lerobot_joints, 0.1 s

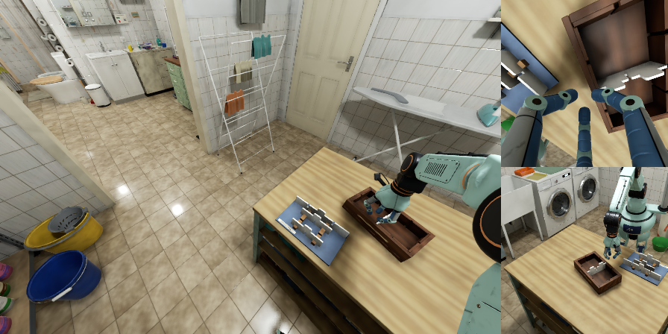R joints 4 35 79 0 55 84, 565 -39 124, 2 -1 -100, 4 -100 1, 23, tips 0 -20 147, 17 10 147, -17 10 146. Torso joints 231. Base. Camera 48 247 702, 64 32 -70, 44 -90 0
{"j1.pos": 3.7, "j2.pos": 34.5, "j3.pos": 79.5, "j4.pos": 0.2, "j5.pos": 55.4, "j6.pos": 83.7, "grip.pos": 16, "thumb_x.pos": 0.0, "thumb_y.pos": -19.6, "thumb_z.pos": 146.6, "index_x.pos": 17.1, "index_y.pos": 10.1, "index_z.pos": 146.7, "middle_x.pos": -16.9, "middle_y.pos": 9.8, "middle_z.pos": 146.2, "t1.pos": 230.5, "forward.pos": 0.0, "left.pos": 0.0, "turn_left.pos": 0.0}

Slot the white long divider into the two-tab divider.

{"j1.pos": 2.4, "j2.pos": 33.3, "j3.pos": 81.9, "j4.pos": 0.4, "j5.pos": 54.3, "j6.pos": 75.8, "grip.pos": 16, "thumb_x.pos": 0.0, "thumb_y.pos": -19.6, "thumb_z.pos": 146.5, "index_x.pos": 17.0, "index_y.pos": 10.1, "index_z.pos": 146.5, "middle_x.pos": -16.9, "middle_y.pos": 9.7, "middle_z.pos": 146.1, "t1.pos": 230.5, "forward.pos": -0.2, "left.pos": 0.1, "turn_left.pos": 0.0}
